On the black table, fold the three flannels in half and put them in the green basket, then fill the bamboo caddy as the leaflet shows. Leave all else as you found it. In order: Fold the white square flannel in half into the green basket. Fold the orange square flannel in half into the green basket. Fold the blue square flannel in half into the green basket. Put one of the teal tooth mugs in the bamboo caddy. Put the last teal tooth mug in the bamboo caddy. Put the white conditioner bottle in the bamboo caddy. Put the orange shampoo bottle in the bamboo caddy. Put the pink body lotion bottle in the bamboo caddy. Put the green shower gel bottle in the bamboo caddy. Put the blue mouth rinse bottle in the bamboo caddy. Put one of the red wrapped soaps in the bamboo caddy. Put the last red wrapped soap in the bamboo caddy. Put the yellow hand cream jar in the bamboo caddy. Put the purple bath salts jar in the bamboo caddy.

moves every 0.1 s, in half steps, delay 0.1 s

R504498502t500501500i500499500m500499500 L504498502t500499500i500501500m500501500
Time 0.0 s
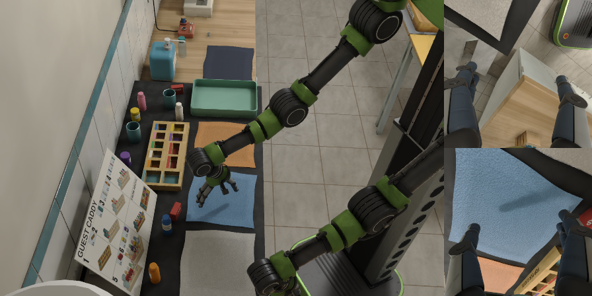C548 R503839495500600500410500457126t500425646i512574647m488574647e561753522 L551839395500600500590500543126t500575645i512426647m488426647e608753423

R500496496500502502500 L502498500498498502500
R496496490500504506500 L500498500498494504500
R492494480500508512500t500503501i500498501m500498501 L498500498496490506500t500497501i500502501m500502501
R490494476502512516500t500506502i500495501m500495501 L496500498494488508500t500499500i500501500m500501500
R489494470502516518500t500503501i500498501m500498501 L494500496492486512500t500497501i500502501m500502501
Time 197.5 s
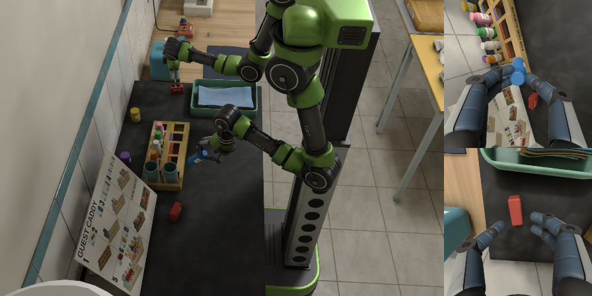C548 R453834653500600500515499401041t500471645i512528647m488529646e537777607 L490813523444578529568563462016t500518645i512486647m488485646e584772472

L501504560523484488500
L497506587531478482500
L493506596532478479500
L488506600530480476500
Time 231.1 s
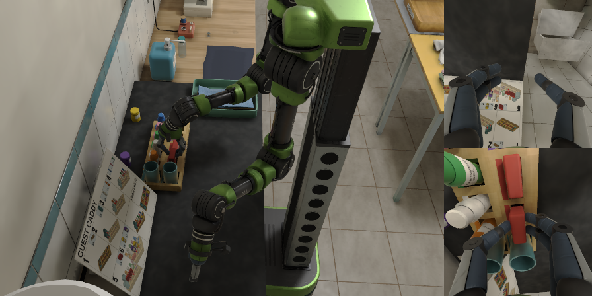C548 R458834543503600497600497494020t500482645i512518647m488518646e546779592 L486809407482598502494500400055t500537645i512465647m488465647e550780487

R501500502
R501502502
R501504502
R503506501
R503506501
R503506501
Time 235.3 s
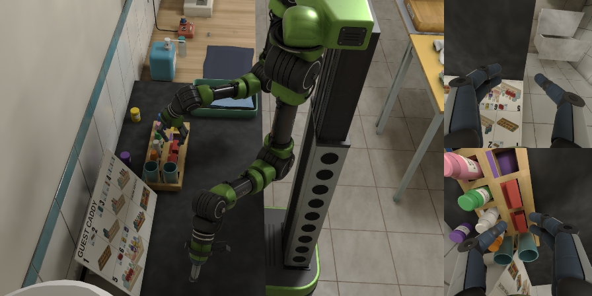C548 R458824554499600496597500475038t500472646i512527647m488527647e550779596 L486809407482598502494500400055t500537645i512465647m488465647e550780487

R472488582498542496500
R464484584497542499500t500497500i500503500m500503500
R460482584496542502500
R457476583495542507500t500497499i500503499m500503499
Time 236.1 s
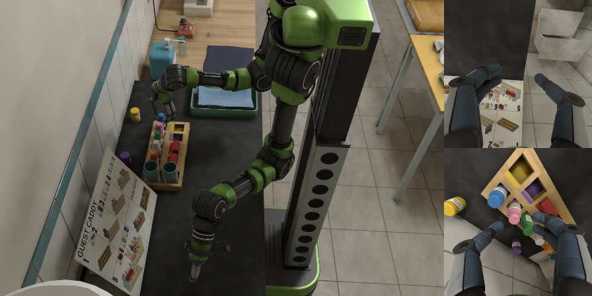C548 R443818582492599491573500432049t500466645i512532647m488532647e543779596 L486809407482598502494500400055t500537645i512465647m488465647e550780487

R439498574496540509500t500499500
R440506571496540506500t500498500i500502500m500502500
R441514569497538504500
R442518566498538501500t500498500i500502500m500502500
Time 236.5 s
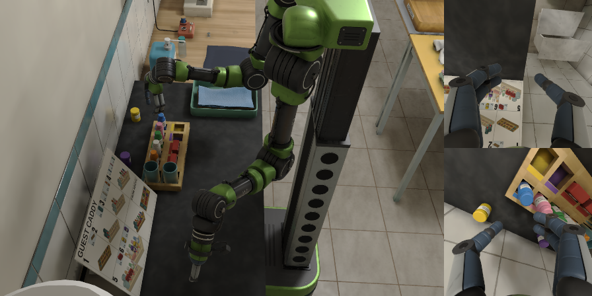C548 R432819594486599491555500416052t500465645i512534647m488534646e534777597 L486809407482598502494500400055t500537645i512465647m488465647e550780487

R444522562498536501500i500502500m500502500
R445524555498534501500
R447526550499532503500
R451526541501528502500
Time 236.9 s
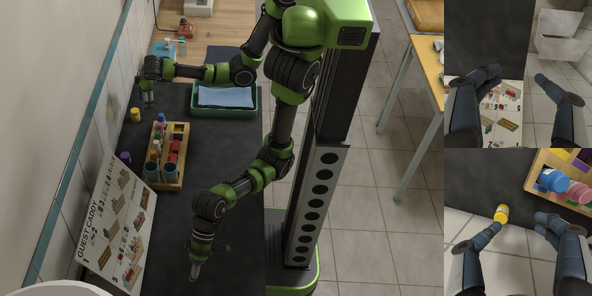C548 R423822603484598493538499408055t500464645i512535647m488535646e526775597 L486809407482598502494500400055t500537645i512465647m488465647e550780487

R456528534501522502500
R462528526500516500500
R468528521500512500500
R474526515500510500500
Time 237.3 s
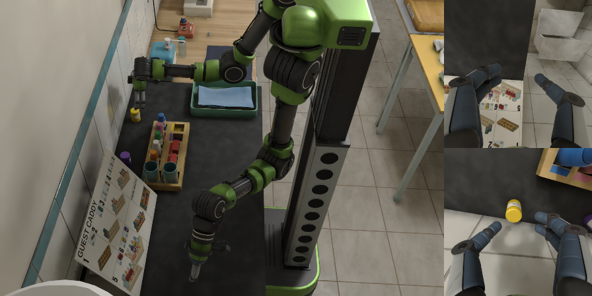C548 R415828608483598495526499403055t500463645i512536647m488536646e517771598 L486809407482598502494500400055t500537645i512465647m488465647e550780488

R478526509501508502500
R485520506
hold
hold
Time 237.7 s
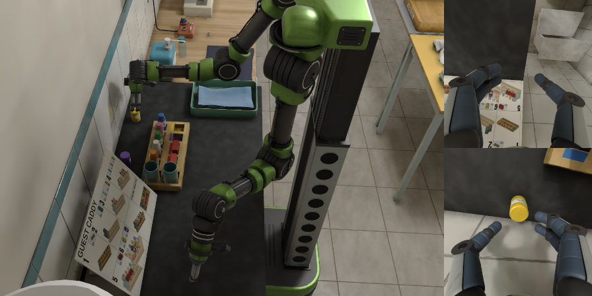C548 R411832610483598496522500402055t500463645i512536647m488536646e511768598 L486809407482598501494500400055t500537645i512465647m488465647e550780488

R503500501500500500500
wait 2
R503506501
R503514501
R504524500
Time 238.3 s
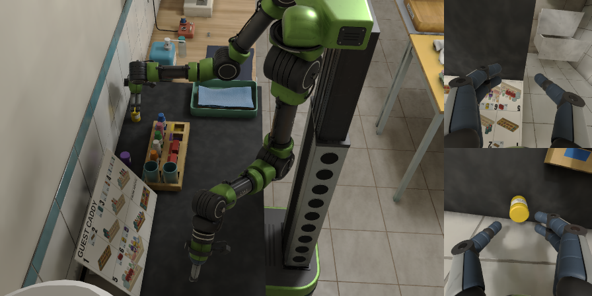C548 R411833610483598496522500402055t500463645i512536647m488536646e511767598 L486809407482598502494500400055t500537645i512465647m488465647e550780488

R504528500
R504530498
R502528499
R503524501
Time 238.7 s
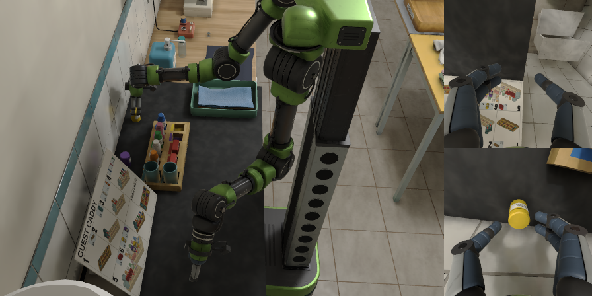C548 R412839610483598496522500402055t500463645i512536647m488536646e510767598 L486809407482598501494500400055t500537645i512465647m488465647e550780488

R501518502
R503512501
hold
hold
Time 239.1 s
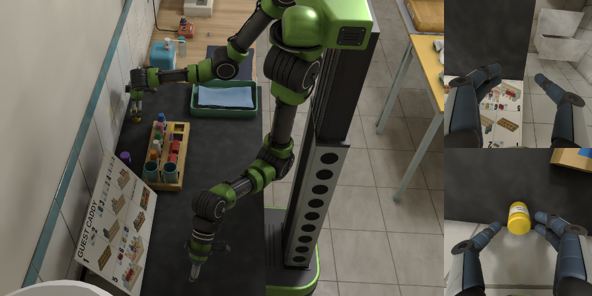C548 R412841610483598496522500402055t500464645i512536647m488536646e509767598 L486809407482598501494500400055t500537645i512465647m488465647e550780488

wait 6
Rt500505500i500495500m500495500
hold
Rt500505500i500495500m500495500
Rt500505500i500495500m500495500
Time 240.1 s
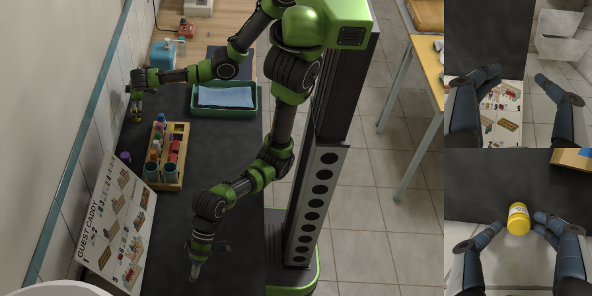C548 R412841610483598496522500402048t500467646i512532647m488532647e509767598 L486809407482598501494500400055t500537645i512465647m488465647e550780488

Rt500505500i500495500m500495500
Rt500505500i500495500m500495500
Rt500505500i500495500m500495500
Rt500505500i500495500m500495500
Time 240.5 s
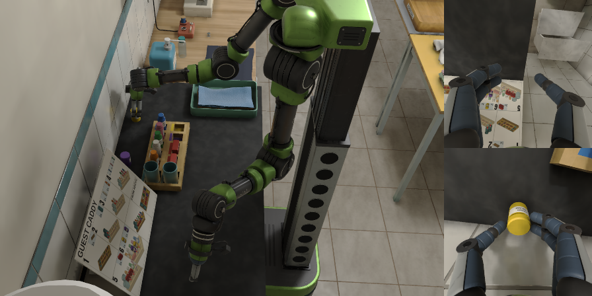C548 R412841610483598496522500402037t500473646i512527647m488527646e509767598 L486809407482598501494500400055t500537645i512465647m488465647e550780488

Rt500505500i500495500m500495500
Rt500501500i500499500m500499500
Rt500505498i500497499m500497499
Rt500508497i500494498m500494498
Rt500511497i500492498m500492498
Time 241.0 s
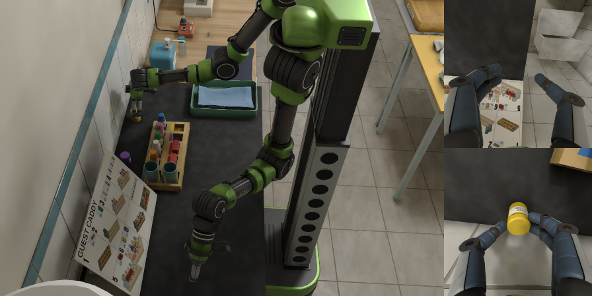C548 R412841610483598496522500402033t500475646i512525647m488525647e509767598 L486809407482598501494500400055t500537645i512465647m488465647e550780488

hold
Ri500492498m500492498
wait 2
R503488501499500498500
R505476502
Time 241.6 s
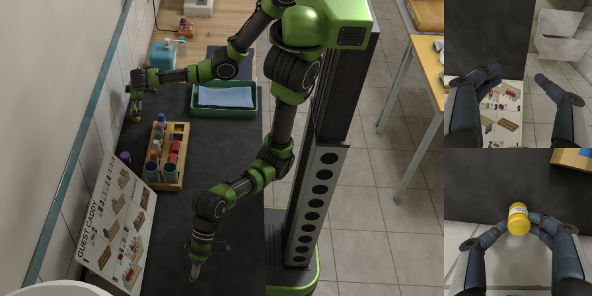C548 R412841610483598496522500402031t500476645i512524647m488525647e509767598 L486809407482598501494500400055t500537645i512465647m488465647e550780488

R506464504497500499500
R510458506497500499500
R516454505
R526454507497498499500
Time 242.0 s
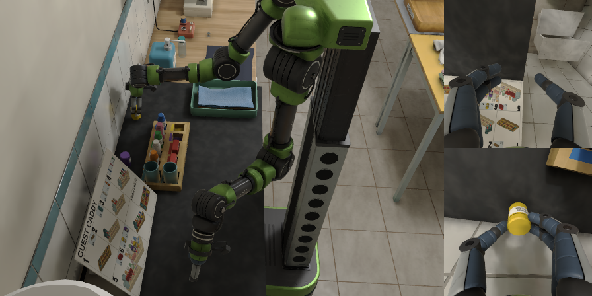C548 R412836610484599495522498402031t500476645i512524647m488525647e512768599 L486809407482598502494500400055t500537645i512465647m488465647e550780488

R541460506497496499500
R553466507500496500500
R566474507500496500500
R574480505500496500500
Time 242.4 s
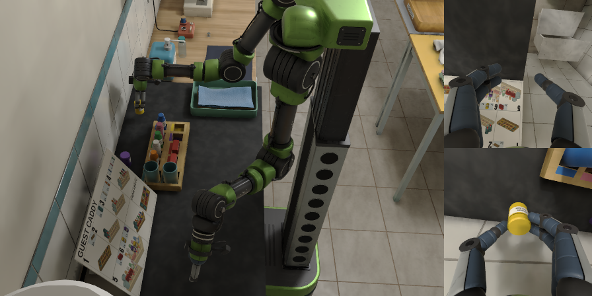C548 R419829611484599494524498403031t500476645i512524647m488525647e521772599 L486809407482598502494500400055t500537645i512465647m488465647e550780488

R582484503500494500500
R587484498500492500500
R587486494501492502500
R586488488501490502500
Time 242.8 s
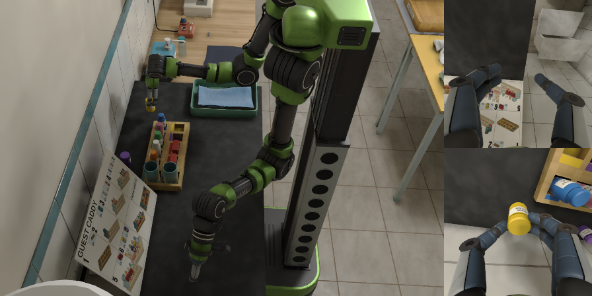C548 R433826611484598493527498404031t500476645i512524647m488525647e535777600 L486809407482598501494500400055t500537645i512465647m488465647e550780487

R585492481500490500500
R582498476499490498500
R578506472499490498500
R569514467500490496500
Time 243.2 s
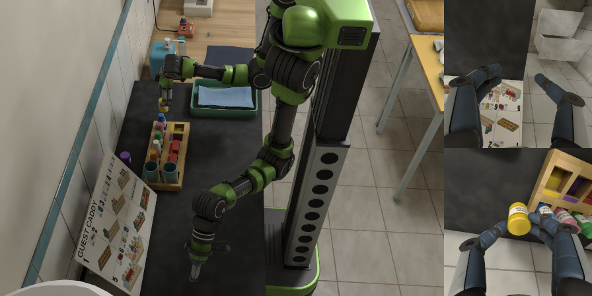C548 R447825608484598493533498405031t500476645i512524647m488525647e549779600 L486809407482598501494500400055t500537645i512465647m488465647e550780487

R557518462500492496500
R547516456499492498500
R535514455500494500500
R525512453499494503500
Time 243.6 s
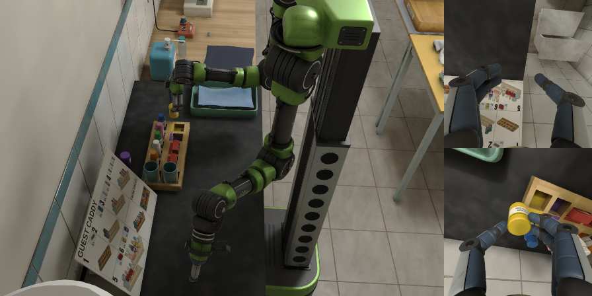C548 R457828601486599492537498407031t500476645i512524647m488525647e557780600 L486809407482598501494500400055t500537645i512465647m488465647e550780487

R520510456498494501500
R516510460498494501500
R510510468
R510510475
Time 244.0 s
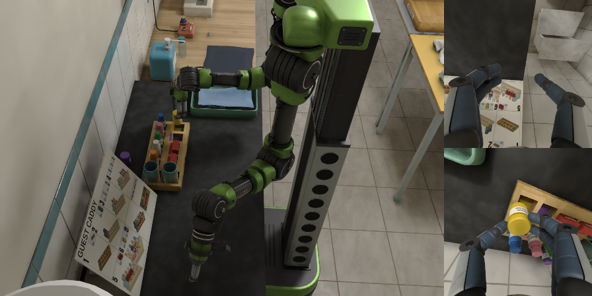C548 R460830593485599491541498409031t500476645i512524647m488525647e559780601 L486809407482598501494500400055t500537645i512465647m488465647e550780487

R507506483500498500500
R505502493
hold
hold
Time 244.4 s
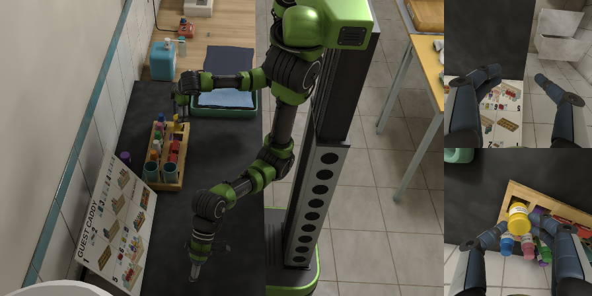C548 R461831590486599491541498409031t500476645i512524647m488525647e560780601 L486809407482598502494500400055t500537645i512465647m488465647e550780487

R504500503498500501500
R506500504496500502500
R508502503496500505500
R508502503
R505504502497500504500
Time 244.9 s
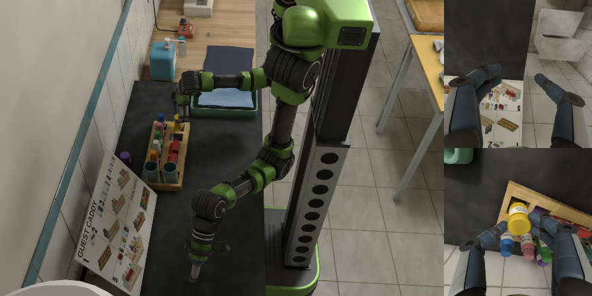C548 R461832590485598490542497409031t500476645i512524647m488525647e561780601 L486809407482598502494500400055t500537645i512465647m488465647e550780487

R504506503
R503508501
R503508501
R503508501
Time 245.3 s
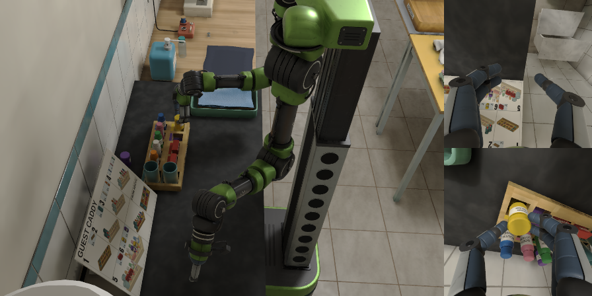C548 R462833591483598489542497409031t500476645i512524647m488525647e562780601 L486809407482598501494500400055t500537645i512465647m488465647e550780487

R503508501
R503510501
R503512501
R501514502
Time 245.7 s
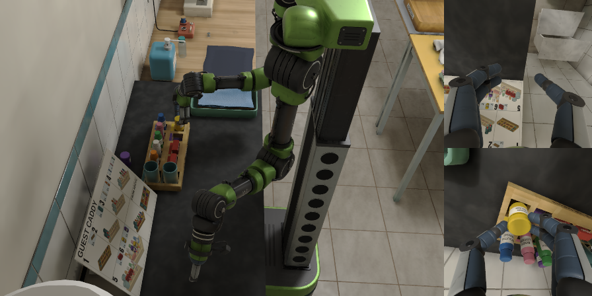C548 R462835590483598489542497409031t500476645i512524647m488525647e562780601 L486809407482598501494500400055t500537645i512465647m488465647e550780487

R501516502
R501516502
R503516501
R503514501
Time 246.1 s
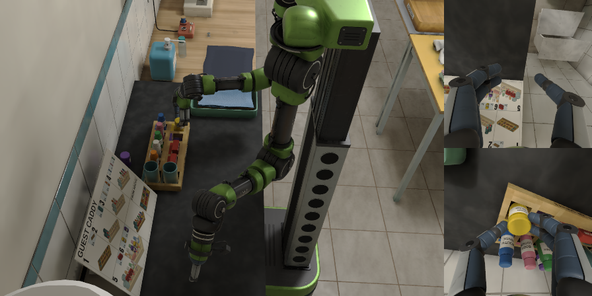C548 R461837591483598489542497409031t500476645i512524647m488525647e562780601 L486809407482598501494500400055t500537645i512465647m488465647e550780487

R503512501
hold
hold
hold
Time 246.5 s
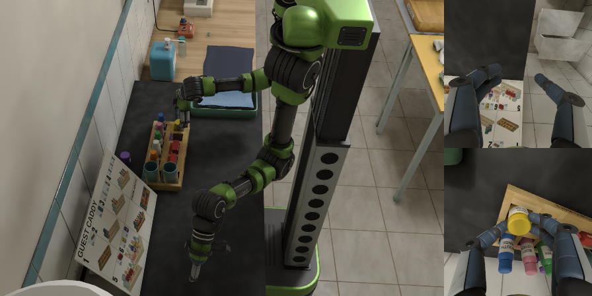C548 R462839590483598489542497409031t500476645i512524647m488525647e562780601 L486809407482598502494500400055t500537645i512465647m488465647e550780487

Rt500504499i500496499m500496499
Rt500500501i500499500m500499500
Rt500498500i500502500m500502500
Rt500497500i500503500m500503500
Rt500497499i500504500m500504500
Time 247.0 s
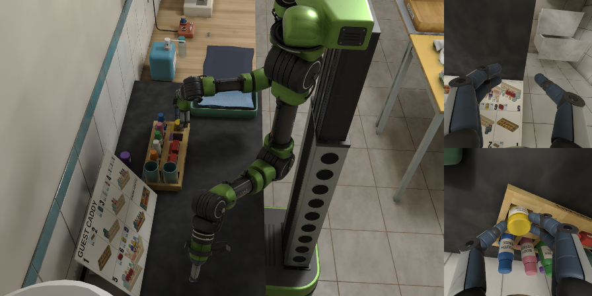C548 R462839591483598489542497409034t500474646i512525647m488526647e562780601 L486809407482598502494500400055t500537645i512465647m488465647e550780487

Rt500492500i500508500m500508500
Rt500492500m500506500
hold
hold
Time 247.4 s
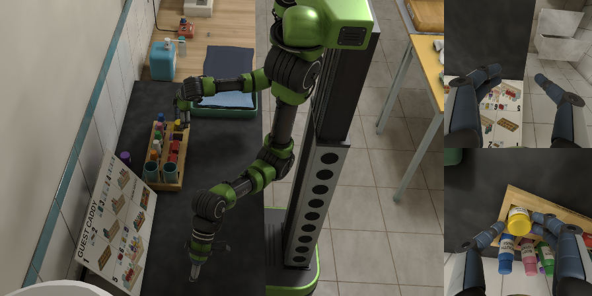C548 R462840591483598489542497409049t500467645i512532647m488533647e562780601 L486809407482598501494500400055t500537645i512465647m488465647e550780487

hold
R501496502 L501500506
R501490502 L499500516
R503482501 L498500523
R503476501500502500500 L497498529
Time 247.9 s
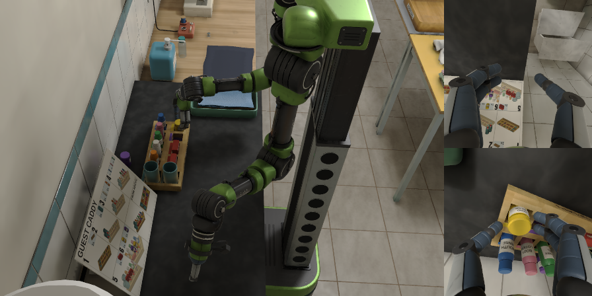C548 R462839591483598489542497409051t500465645i512534647m488533647e562780601 L486809409482598501494500400055t500537645i512465647m488465647e551780488

R503472501 L497498533
R503470501 L498498535
R501466502500498500500 L496498540
R502464504 L496498540
